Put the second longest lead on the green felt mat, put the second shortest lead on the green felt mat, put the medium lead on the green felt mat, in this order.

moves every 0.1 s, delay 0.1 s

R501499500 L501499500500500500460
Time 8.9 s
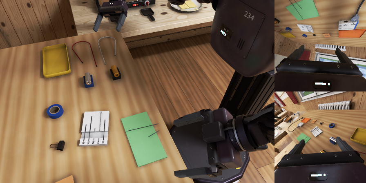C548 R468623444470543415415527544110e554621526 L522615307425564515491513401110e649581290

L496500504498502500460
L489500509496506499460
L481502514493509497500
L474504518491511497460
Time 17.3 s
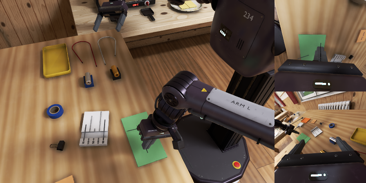C548 R467623444470543415415528544110e554621526 L506667335467594493411467469001e583587291

L501511500503500488500e480497509
Re499498500 L501513500503500485500e476492514
Re499499500 L501513500503501485500e475490517
L501512500504501486500e475491519
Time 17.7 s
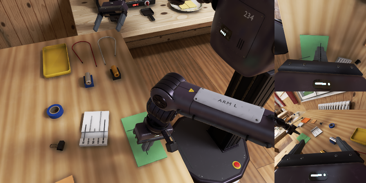C548 R467623444470543415415528544110e554621526 L506672335485599497407485468001e574585297

L502511500503500487500e478493517
L502509499502500492500e485496512
L501508499e493497506
L501506499e496498504
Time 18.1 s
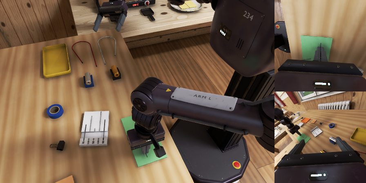C548 R467623445470543415415528544110e554621526 L506676335501600501405501468001e567582302

L502503500e497498503
hold
hold
hold
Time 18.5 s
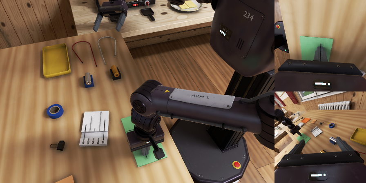C548 R468623444470543415415528544110e554621526 L506678335501600501405501468001e567581303

L501500499
L501500499500500500510
L501500500500500500508
hold
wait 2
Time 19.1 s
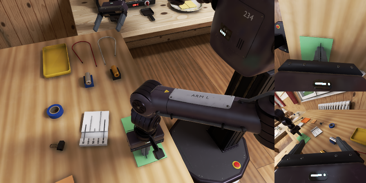C548 R468623444470543415415528544110e554621526 L506678335501600501405501468001e567581303

hold
L501499499
L501495499
L501490499500500501500
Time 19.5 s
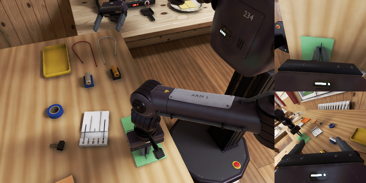C548 R467623444470543415415528544110e554621526 L506678335501600501405501468007e567581303

L496485502499501505500
L490481504499502509500
L482482506499503513500
L475486508498505516500
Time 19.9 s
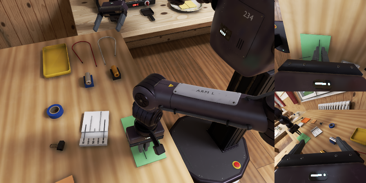C548 R468623444470543415415528544110e554621526 L503671336491600499405491471007e570578301

L467489510497506516500
L460490512497505515500
L456493514497505511500
L454496516497506506500
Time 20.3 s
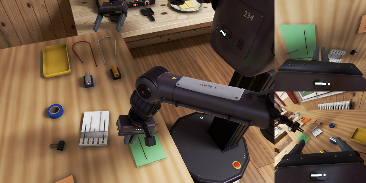C548 R468623444470543415415528544110e554621526 L486666341468595497407469479007e565578305

L453499516498506502500
L454502515499506499500
L456506513499506497500
L460509511500506497500e470508558
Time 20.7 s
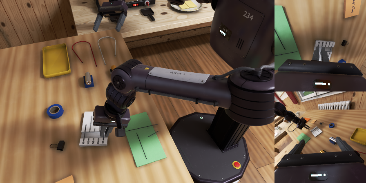C548 R467623444470544415415528544110e554621526 L465667348467594498406467489007e551581324

L469511509500505497500e476511557
L478511506499505499500
L490508503
L499502499500501500500
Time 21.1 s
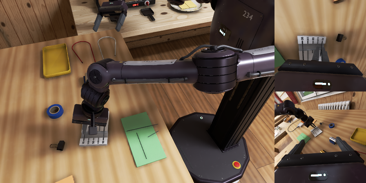C548 R467623445470543415415528544110e554621526 L452672353471596499404471496007e544585342

hold
hold
hold
hold
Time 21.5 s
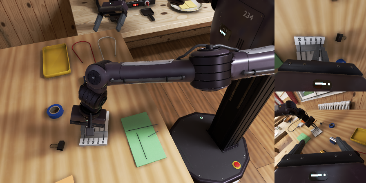C548 R468623444470543415415528544110e554621526 L451672352471596499404471497007e544586342

L503499501
hold
hold
L502503499
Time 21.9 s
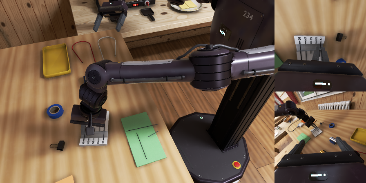C548 R467623444470543415415528544110e554621526 L452672353471596499404471497007e544585342

L500507499
L500509500
L500507500
L501505499
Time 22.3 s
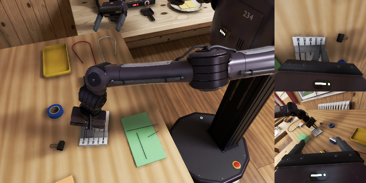C548 R467623444470543415415528544110e554621526 L451676352471596499404471497007e544589345

L502503500
L502501500
hold
hold
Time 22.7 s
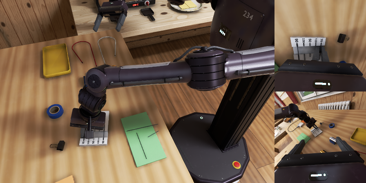C548 R467623444470543415415528544110e554621526 L450677353471596499404471497007e544590347

L503499499
hold
hold
L504499498
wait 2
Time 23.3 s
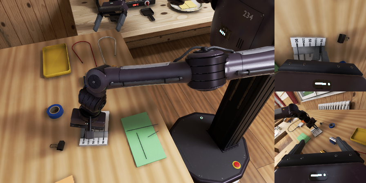C548 R467623444470543415415528544110e554621526 L450677352471596499404471497007e544590346

hold
L503499500500500500493
hold
hold
hold
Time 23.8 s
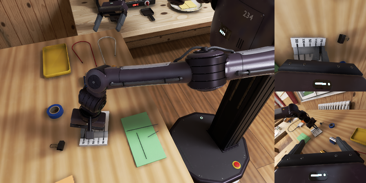C548 R467623444470543415415528544110e554621526 L450677352471596499404471497007e544590346

hold
hold
hold
L502497500
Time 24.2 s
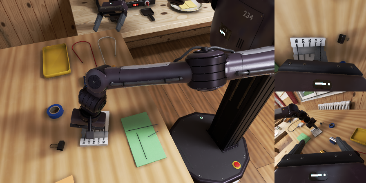C548 R467623444470543415415528544110e554621526 L450677352471596499404471497000e544590346

L502495500
L503491500
L505488499
L512483497499500501500
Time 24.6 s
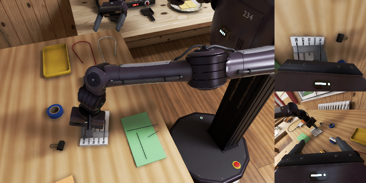C548 R467623445470543415415528544110e554621526 L451674352471596499404471497000e544587345

L521479495498500501500
L533481491497501501500e516481456
L543485490496501502500
L548488490497501502500
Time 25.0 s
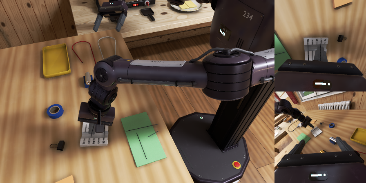C548 R467623444470543415415528544110e554621526 L464666349468595495405468499000e551577324

L550492490498501501500e526492460
L550496489499501500500
L550498489500502499500
L551500488
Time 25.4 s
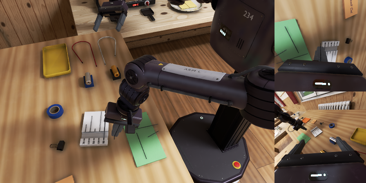C548 R468623444470543415415528544110e554621526 L485663344467594494406467502000e565574306

L551501488499501499500
L550503488499502499500
L548505489
L540507491500501499500
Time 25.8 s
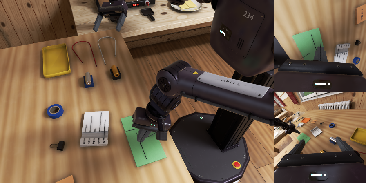C548 R468623444470543415415528544110e554621526 L507664339467594493406467504000e580574295

L529507494
L516505497
hold
hold
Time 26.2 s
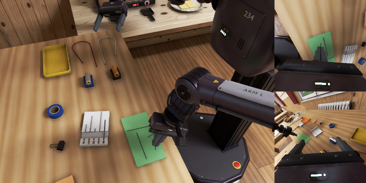C548 R467623444470543415415528544110e554621526 L515667337468594493405468505000e585575292

hold
L502499499
hold
L501502500501501498500
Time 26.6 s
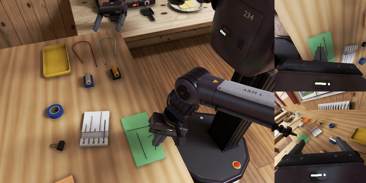C548 R468623444470543415415528544110e554621526 L515666337468594493405468505000e585575291

L501507500502501492500
L501511500502500487500
L501513500503500486500
L501513500503500486500
